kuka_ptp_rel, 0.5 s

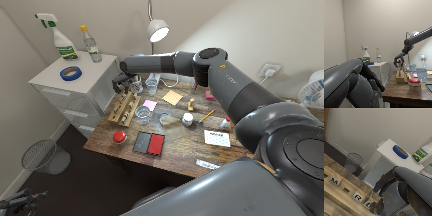R joints 79 33 -87 61 112 -35 -24, 707 -17 104, -1 8 -100, 56 83 5, 23, tips 17 27 124, 25 67 125, 6 66 125, -13 40 67. L joints -63 40 10 121 -26 40 87, 296 317 135, 42 -64 -64, -84 -1 -55, 0, tips 24 -44 81, 23 -47 124, 6 -44 75, -13 -40 67. Torso joints 639. Base. Head -22 52. Camera 120 -28 636, 57 -23 -79, -38 -93 0

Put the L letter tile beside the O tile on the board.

R: PTP_REL {A1 -1.90, A2 -1.75, A3 0.87, A4 -2.52, A5 -0.37, A6 0.27, A7 -1.83}
R: GRIP(23.0)
